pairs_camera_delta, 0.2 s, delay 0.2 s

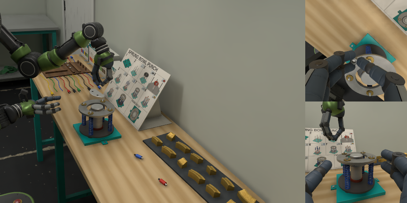R -403 4 1330, 97 -19 18, 23 36 -90, 86, tips 0 -52 146, 12 51 146, -12 51 147. L -235 -86 1441, -19 85 48, 88 37 -30, 1, tips 0 9 144, 12 -9 146, -12 -8 146. Base. Camera 783, 9 -89 -44

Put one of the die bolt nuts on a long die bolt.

R: position x=+0 y=+0 z=+0 grip=+1 thumb thumb_x=+0 thumb_y=+0 thumb_z=+0 index index_x=+0 index_y=+0 index_z=+0 middle middle_x=+0 middle_y=+0 middle_z=-1 | L: position x=+44 y=+64 z=-82 rotation rx=-1.1 ry=+8.6 rz=+3.9 grip=-1 thumb thumb_x=+0 thumb_y=-7 thumb_z=-2 index index_x=+0 index_y=+8 index_z=-3 middle middle_x=+0 middle_y=+6 middle_z=-2 | base forward=+0 left=+0 turn_left=+0.0
